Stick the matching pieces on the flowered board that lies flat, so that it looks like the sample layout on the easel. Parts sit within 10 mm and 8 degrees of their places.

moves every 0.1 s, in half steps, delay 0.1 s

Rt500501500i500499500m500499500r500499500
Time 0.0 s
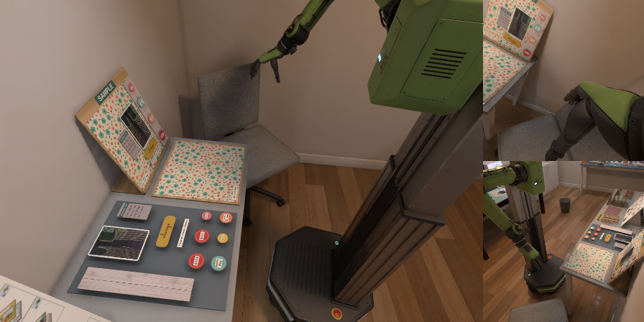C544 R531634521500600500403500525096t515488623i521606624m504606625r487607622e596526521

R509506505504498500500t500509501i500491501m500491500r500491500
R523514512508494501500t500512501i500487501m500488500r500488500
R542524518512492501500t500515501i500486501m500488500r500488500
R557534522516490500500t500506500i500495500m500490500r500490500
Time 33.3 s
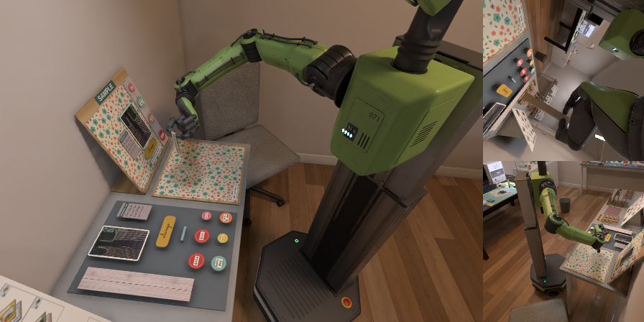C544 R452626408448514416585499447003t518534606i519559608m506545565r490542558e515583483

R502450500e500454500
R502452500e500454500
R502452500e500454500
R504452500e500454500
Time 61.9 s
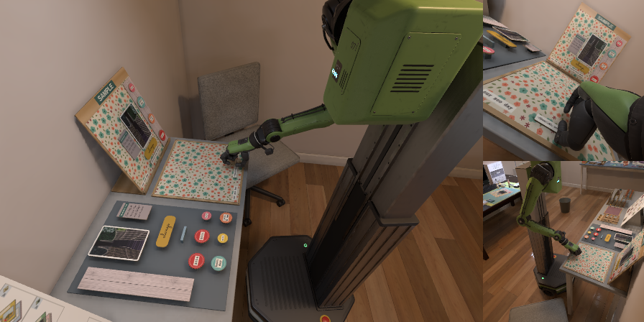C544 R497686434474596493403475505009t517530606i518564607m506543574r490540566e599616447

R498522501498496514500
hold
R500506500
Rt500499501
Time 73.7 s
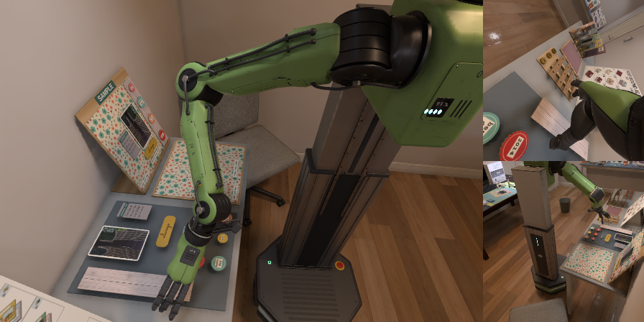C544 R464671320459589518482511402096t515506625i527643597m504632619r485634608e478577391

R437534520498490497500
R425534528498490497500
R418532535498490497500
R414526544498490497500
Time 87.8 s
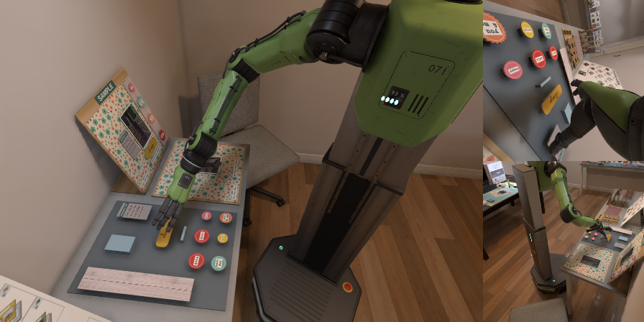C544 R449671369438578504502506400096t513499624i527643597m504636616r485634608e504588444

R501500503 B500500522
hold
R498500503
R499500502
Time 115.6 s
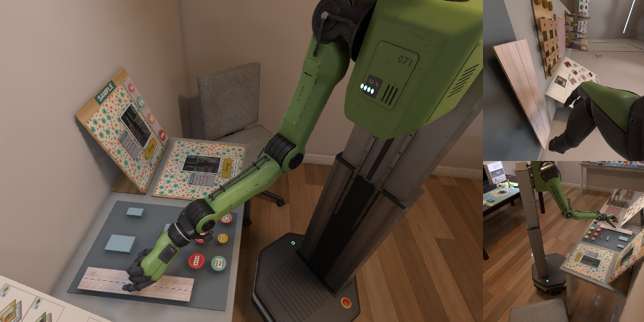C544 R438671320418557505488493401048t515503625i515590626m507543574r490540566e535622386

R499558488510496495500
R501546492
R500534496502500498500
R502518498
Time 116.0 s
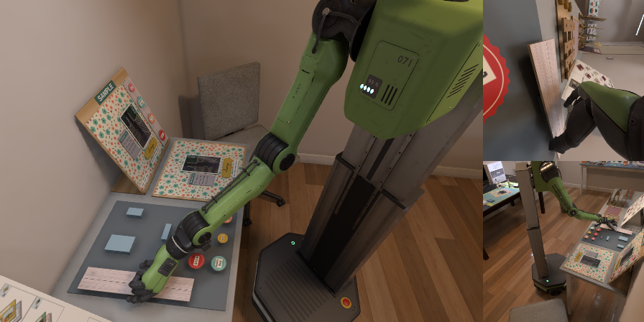C544 R438682318419558507491499400048t515503625i515590626m507543574r490540566e527618380

hold
hold
Rt500502500i500497500
Rt500510500i500489500
Ri500490500
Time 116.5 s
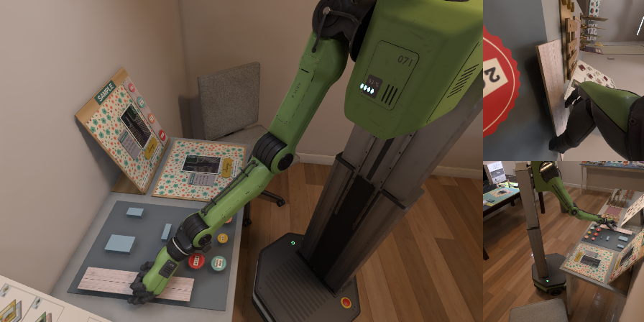C544 R438684318419559507491499400046t516505625i515588626m507543574r490540566e526617379

Rt500502500i500498500
R500500500t500503500i501497500m500500497r500500498
Rr500500497
Rt500505499i500495499m500500497
Rt500505499i500494499m500500497r500500497
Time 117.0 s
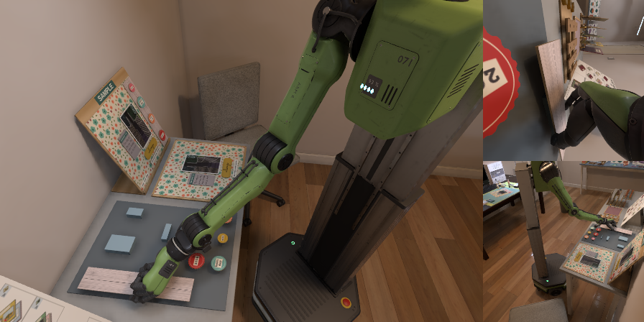C544 R438684318419559507491499400036t515511625i516581626m507544571r490540563e526617379

R500498500t500506499m500500497r500500497
R500484506t500506500i500494500m500500497
R501470516m500500497r500501498
R503470538500504502500
R503478562500506504500
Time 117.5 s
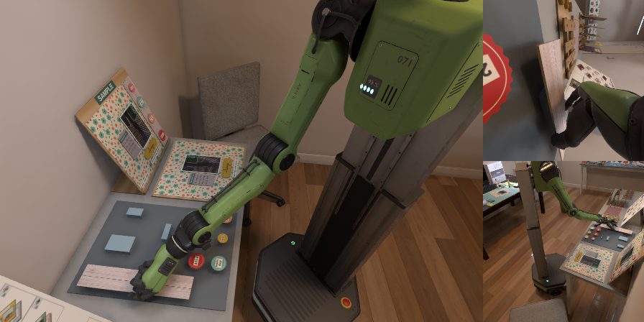C544 R438681320419559507491500400036t515512624i515581625m507544567r490541560e529619382

R505488585502508504500
R506494597502508506500
R510498603502506506500
R514496603501506508500
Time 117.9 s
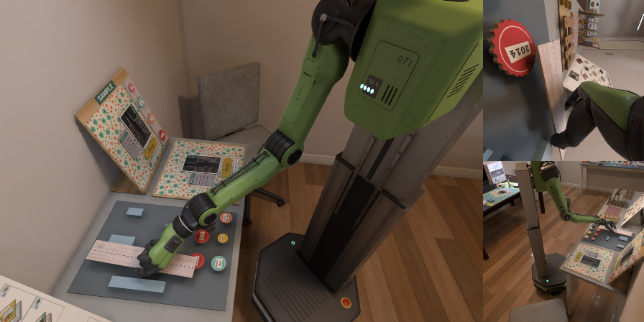C544 R439678339418556512485500401035t515512624i515581625m507544566r490541559e538625399

R518492604501504508500
R522488602501502508500
R526484600501500508500
R532480599501498508500
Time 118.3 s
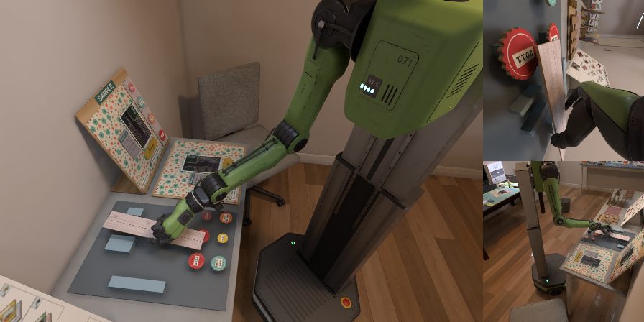C544 R443676357416552515483500402035t515512624i515581625m507544566r490541559e544627413

R541472593502496506500
R545466586502492506500
R549464570500490506500
R550464556498488504500
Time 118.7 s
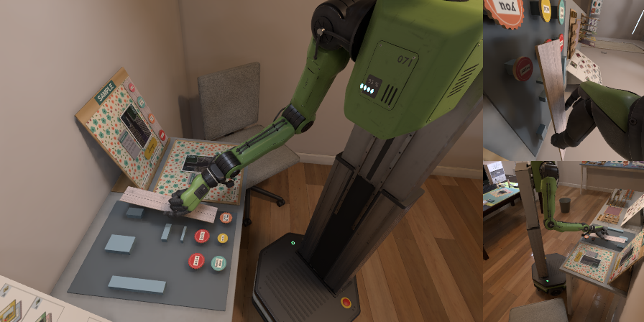C544 R453669379413547512487500401035t515512624i515581625m507544566r490541559e555621440

R545468538498488502500
R538474523500490502500
R521486510500494500500
hold
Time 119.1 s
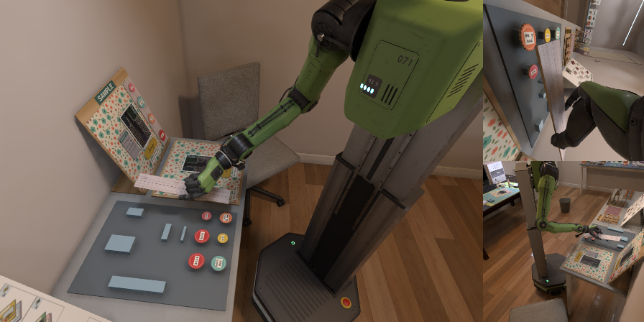C544 R463663386411546504495499400035t515512624i515581625m507544566r490541559e558614453

hold
hold
R500500500
hold
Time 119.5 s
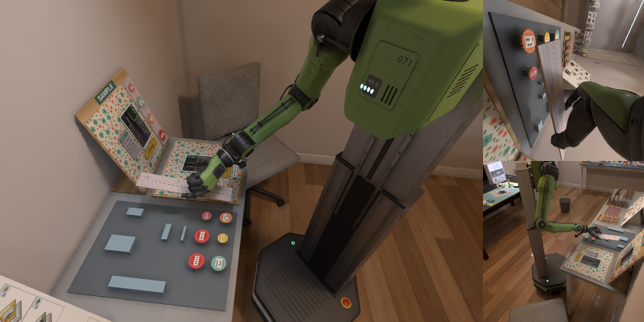C544 R463663386411546504495499400035t515512624i515581625m507544566r490541559e558614453

B500500495
B500500483
B500500471
B500500470
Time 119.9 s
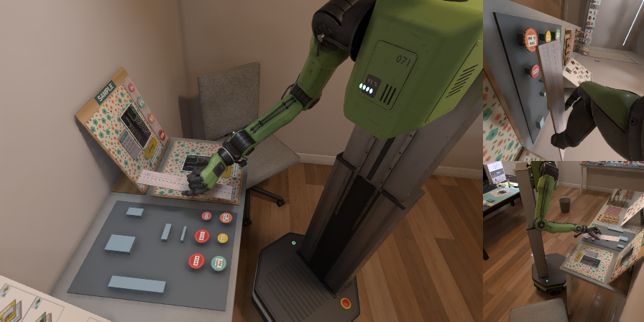C544 R463663390412546507492499400035t515512624i515581625m507544566r490541559e559614453

B500500482
hold
hold
hold
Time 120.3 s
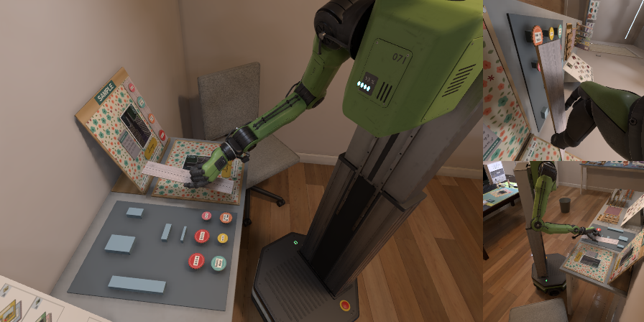C544 R463663396412546511487499401035t515512624i515581625m507544566r490541559e564614455

hold
hold
R502512518
R504528538500498498500
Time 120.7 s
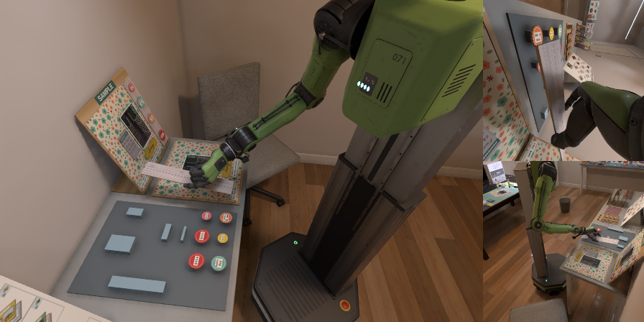C544 R463663396412546510488498401035t515512624i515581625m507544566r490541559e563614455

R508540560500496496500
R510544576500496496500
R514546590500494494500
R514544598500494494500
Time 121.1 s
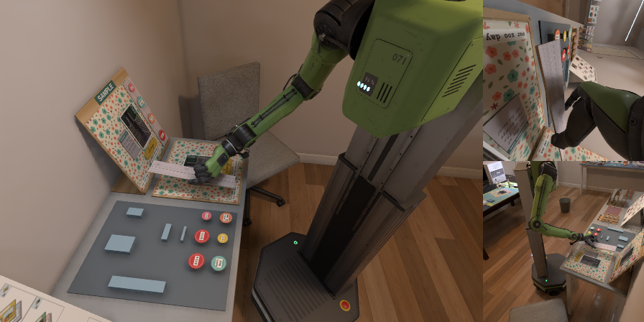C544 R465673412413550507491499400035t515512624i515581625m507544566r490541559e561607465

R514540602500496492500
R514534604500496492500t499506500i501494500
R514526606500496492500
R514520608500496492500
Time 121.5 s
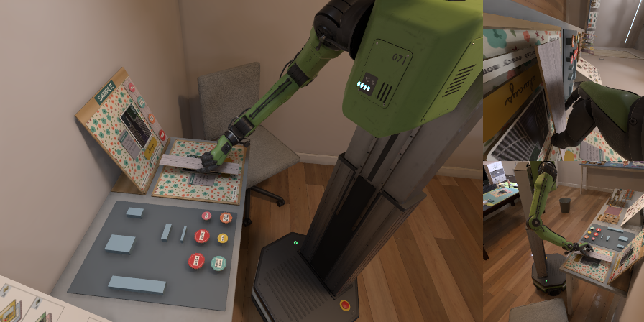C544 R468679431416554504495499400035t515512625i515581626m507544566r490541559e558601471

R514516608500498492500
R514514604502500494500
R512514590502504496500
R508514574502506498500
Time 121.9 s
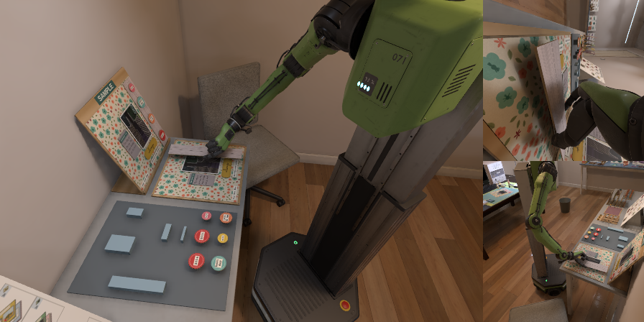C544 R471683454419558503496499400035t514512625i515581626m507544566r490541559e554595476

R506520548502510500500
R506522526502510500500
R504516510
hold
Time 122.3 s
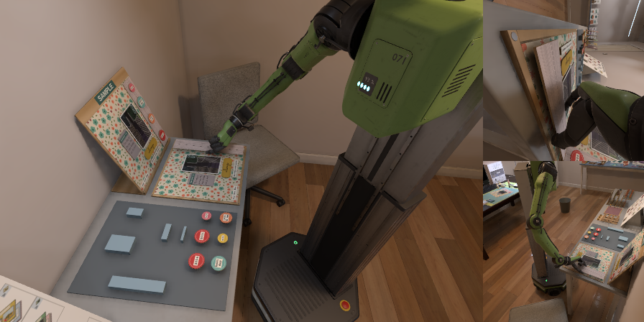C544 R473687463419559508490500400035t514512625i515581626m507544566r490541559e553597475

R500502500500502500500
Rt501506499
Rt501504500i500495500
R500500500t500501500i500498500
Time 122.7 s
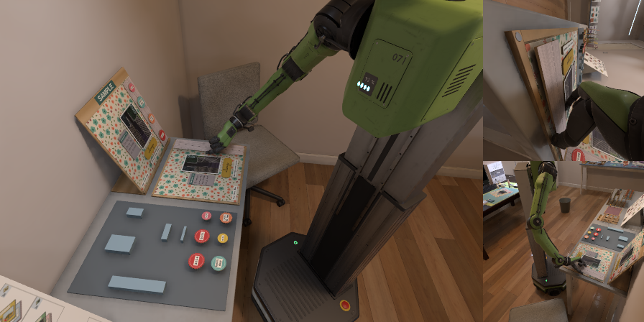C544 R473687463419559508489500401035t515512624i515581626m507544566r490541559e553598474

Rt499499500i500501500
Rt499498500i500502500
R500498498t500497500i500504500
R500488494498496500500t500496500i500504500
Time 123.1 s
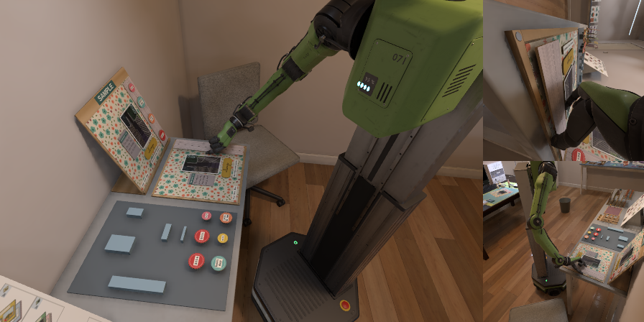C544 R473687463419559508489500401039t514509625i515583626m507544566r490541559e553598474

R500478486494492500500t500494500i500507500m500500504r500499503
R500476474488492500500m500500506r500499505
R498482464482496500500t501497500m500500506r500499505
R496498462482502502500r500500504
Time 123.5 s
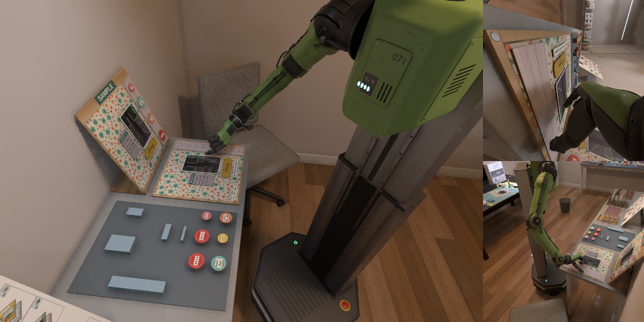C544 R472683458419559500494492401048t515504625i515590626m507543572r490540564e552596476

R494514464484508504500m500500502
R494522478490510504500
R496522490496510502500
R500514498
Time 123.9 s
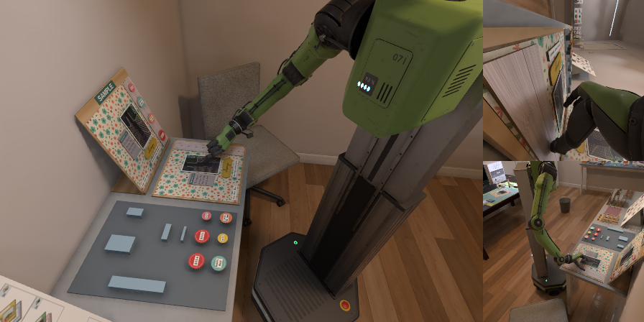C544 R471686453418557500489484402049t510503624i515590626m507543574r490540566e553601471

R500508500t508500501
R500504502498500500500t511501501
Rt514501501
Rt516501501
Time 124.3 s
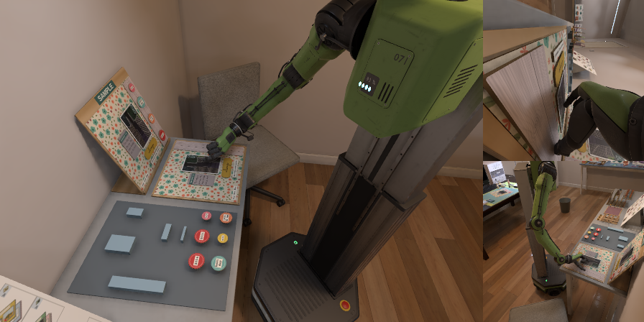C544 R471687453417556502488485402049t506503623i515590626m507543574r490540566e553603469

R500498500t513504501i500498500
R498486488498496498500t510512501i500490500
R496474472498490496500i500490500
R496470444498490496500t506512501i500491500
R496472420502494498500t501507499i500493499r500500499
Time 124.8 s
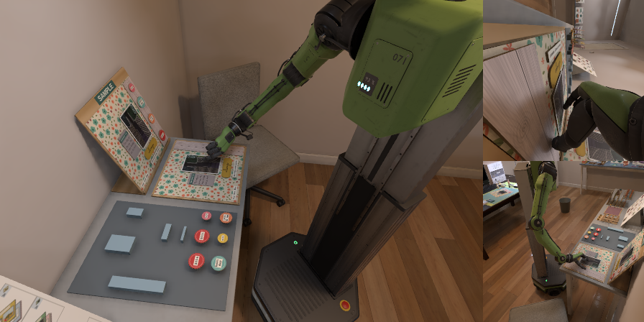C544 R470684449418558499491485401034t515513624i515581626m507543574r490540566e554600472

R500474402504498500500t501519497i501481497m500500497r500500497
R502472396506500500500t500499500i500497500m500500501r500500501
R502466394506502500500t500495501i500505501
R504460396508504500500r500500502
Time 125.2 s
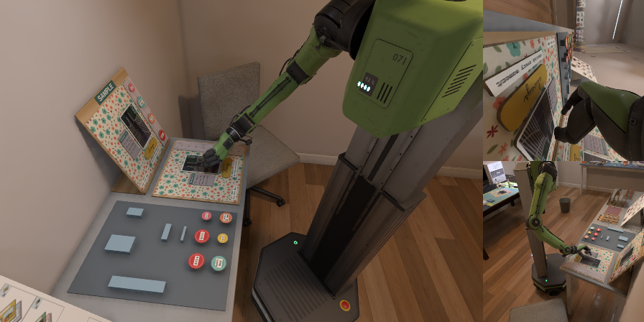C544 R470679428419558500492489401020t515522624i516570625m507543573r490540565e559601471

R510452398508504500500
R514444404508504500500
R516440416506504498500
R516440430506504498500
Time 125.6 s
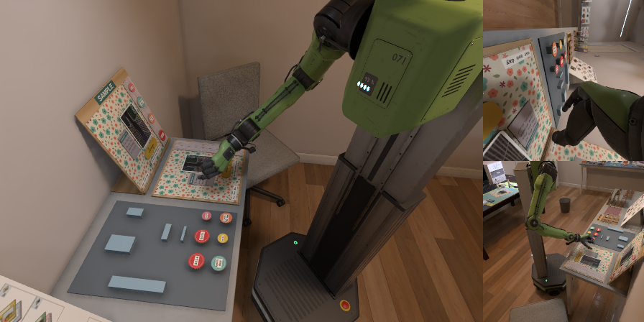C544 R472668408419558506489495401029t515516625i515577626m507543575r490540566e565605467

R514446446506504498500
R512456462
R508474480502502500500
hold
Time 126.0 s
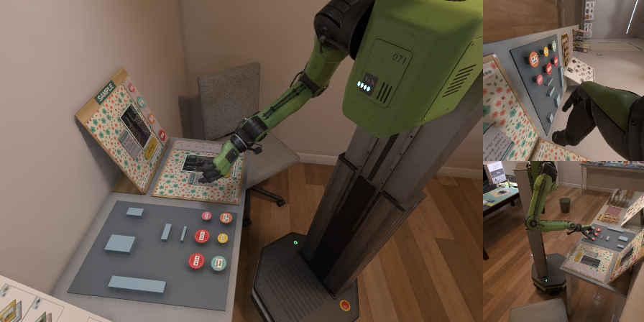C544 R475658397420558511486498401029t515516625i515577626m507543575r490540566e568608463

R500500500500500500500
hold
B500500501
R500500500 B500500511
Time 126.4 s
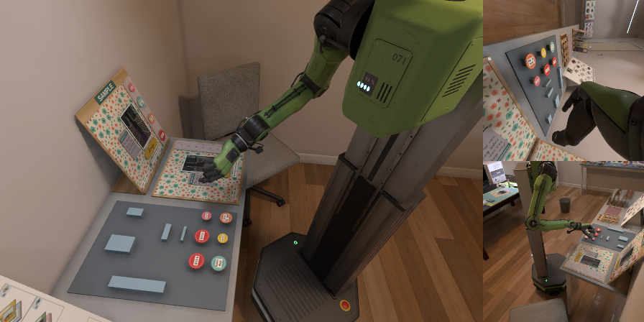C544 R475658397420559511486499401029t515516625i515577626m507543575r490540566e568608463

B500500528
B500500542
B500500544
B500500532
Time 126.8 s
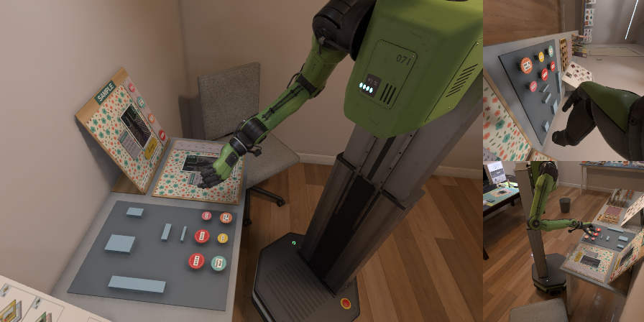C544 R474658387419559504494499400029t515516625i515577626m507543575r490540566e560608460

hold
hold
hold
hold
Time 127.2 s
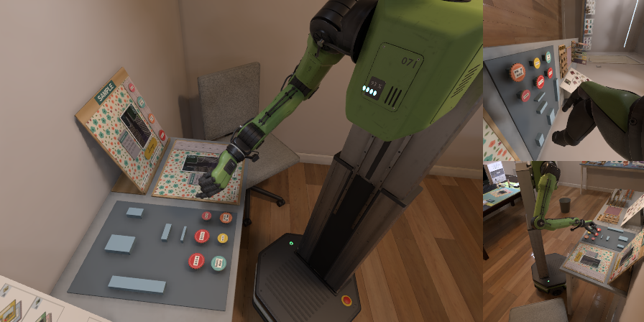C544 R474658382419559501498499400029t515516625i515577626m507543575r490540566e558608459

hold
hold
R500506500e500506500
R500522500e500522500
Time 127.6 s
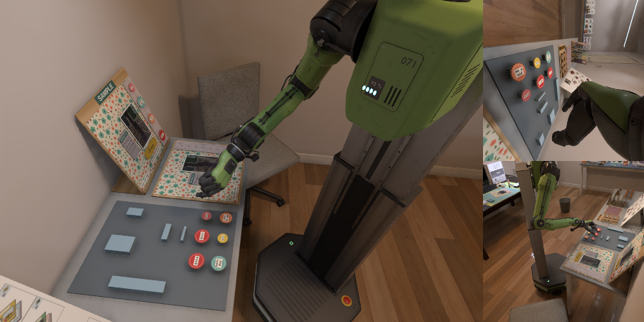C544 R474658382419559501498499400029t515516625i515577626m507543575r490540566e558608459

R500538500e500538500
R500546498e502546498
R500546498e502546498
R500540500e498542502
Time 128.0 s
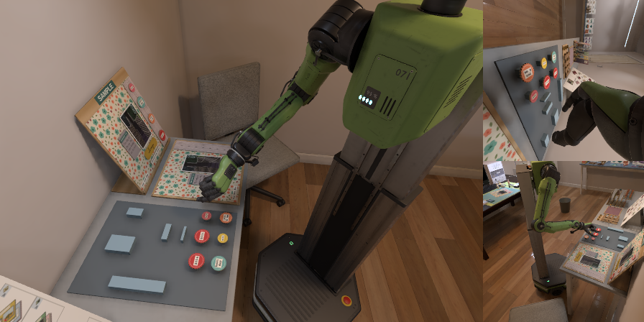C544 R474666382419558501498499400029t515516625i515577626m507543575r490540566e558617459

R500524500e498526502
hold
hold
hold
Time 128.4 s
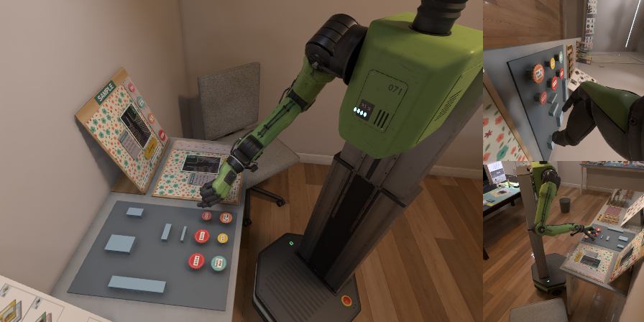C544 R474670382419559501498499400029t515516625i515577626m507543575r490540566e558620459

hold
R507508489500502500500
R517516476500504502500
R520528466500506502500
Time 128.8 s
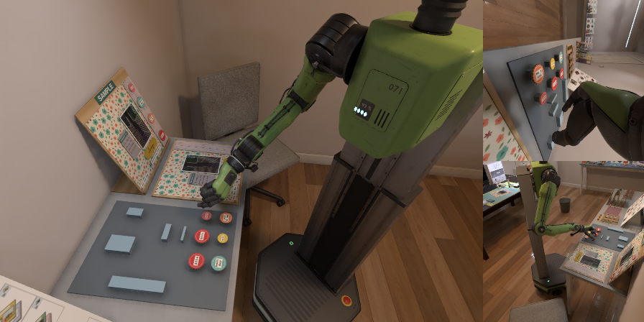C544 R475671382419558501497499400029t515516625i515577626m507543575r490540566e559621458

R521536464500506502500
R514542472
R510544483502504500500
R505538493
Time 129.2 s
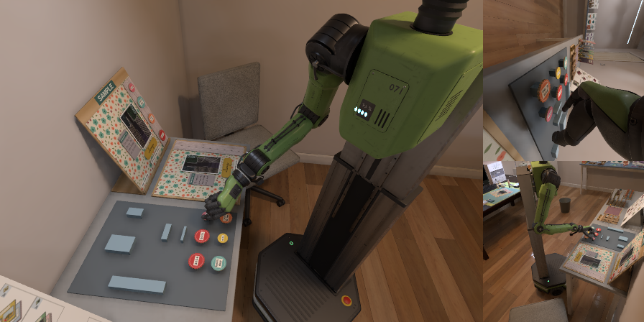C544 R479679374418557505493499400029t515516625i515577626m507543575r490540566e570630443

R504530499
R502516500
hold
hold
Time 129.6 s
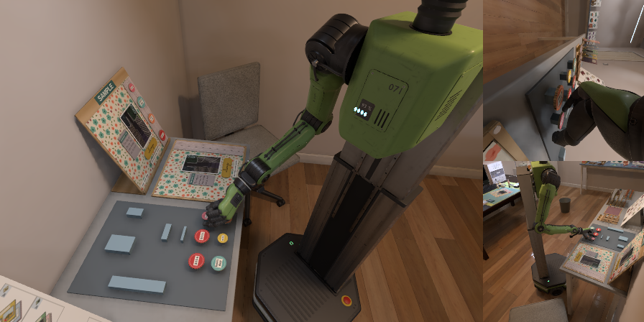C544 R479684374418557506492499400029t515516625i515577626m507543575r490540566e571631441

Rt500506500i500495500
Rt500507500i500494500
Ri500494500
Rt500505500i500494500
Rt500504500
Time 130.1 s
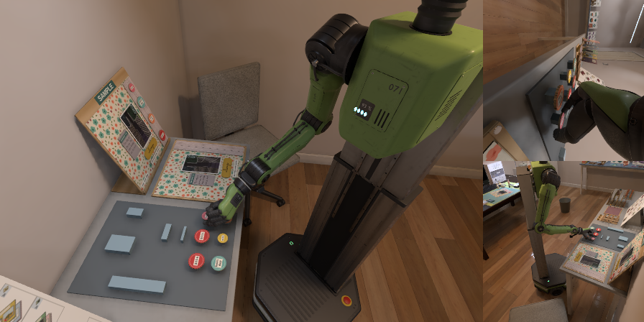C544 R479684374418557506492499400020t515522625i516571626m507543575r490540566e571631441

Rt500500499i500498500
Rt500504499i500494498m500500498r500500499
Ri500493498m500500497r500500497
R500498502t500505499m500500497
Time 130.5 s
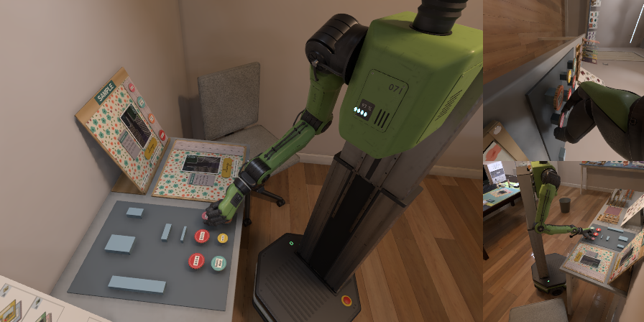C544 R479684374418557506492499400016t515524624i515568625m507543573r490540566e571631441

R496488514500498502500t501506499m500500497r500500497
R490482529500496502500m500500497r500500497
R483486552501490504500m500500497r500500497
R475496571503486506500t500506499m500500497
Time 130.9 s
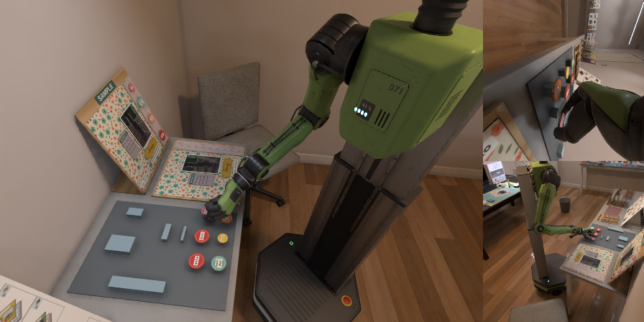C544 R478682378417556504495499400016t515524624i515567625m507544570r490541562e569629445

R468504589503480508500r500501498
R461504598503476506500
R459498602503474504500
R457492599504472501500
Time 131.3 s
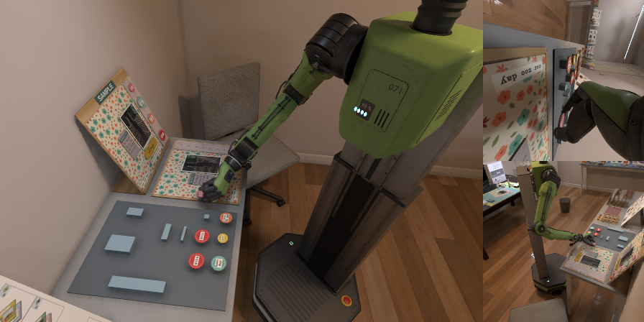C544 R471681397415552492510501401016t515524624i515567625m507544567r490541559e555616464

R453482599504472499500
R449472596505470495500
R448460590505468493500
R449450582505468491500
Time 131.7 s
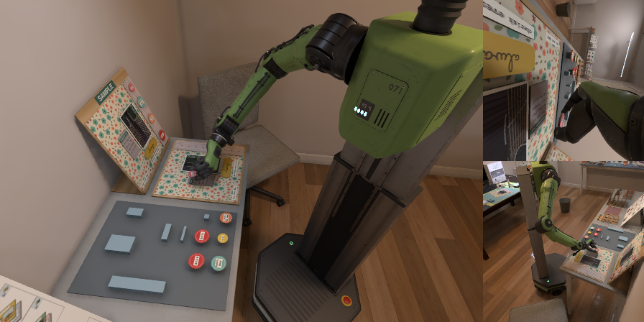C544 R460676419421556473535504406016t515524624i515567625m507544567r490541559e530592477

R449442568507470489500
R453440554508472487500
R461446539507478489500
R470456528505482491500
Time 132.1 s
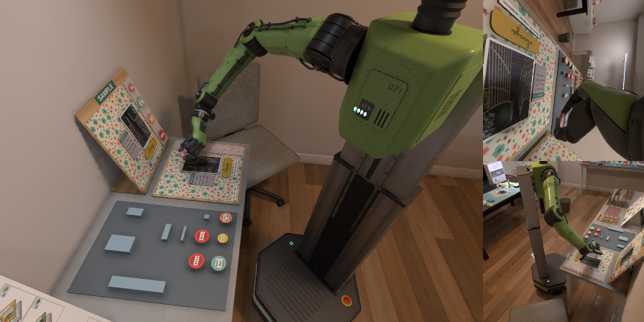C544 R451664431434564461553504416016t515524624i515567625m507544567r490541559e513575476

R484474514503490494500
hold
hold
hold
